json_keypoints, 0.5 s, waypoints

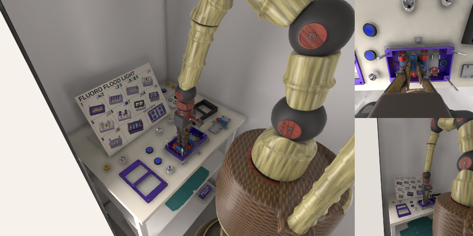R 393 -121 43, 0 0 -100, -33 -94 0, 17. Base. Camera 166 514 775, 29 -70 -66, -93 -38 0
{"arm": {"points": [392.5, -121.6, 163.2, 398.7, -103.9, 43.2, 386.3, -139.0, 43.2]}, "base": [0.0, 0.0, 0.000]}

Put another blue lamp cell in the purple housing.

{"arm": {"points": [392.5, -121.1, 162.2, 401.3, -96.3, 42.2, 383.4, -145.8, 42.2]}}
